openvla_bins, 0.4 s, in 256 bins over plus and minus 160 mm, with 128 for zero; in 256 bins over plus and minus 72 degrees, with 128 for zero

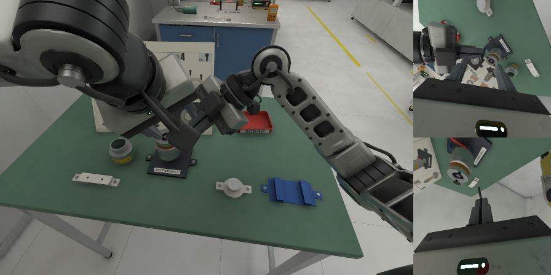R -39 -9 417, -71 56 42, 48 83 -29, 3. L -58 -26 334, 15 24 96, -86 50 1, 62. Base. Head -12 47. Camera 494, 0 -68 -73

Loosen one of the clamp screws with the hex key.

128 128 128 128 128 128 1 131 132 147 128 128 128 46 128 128 128 128 128
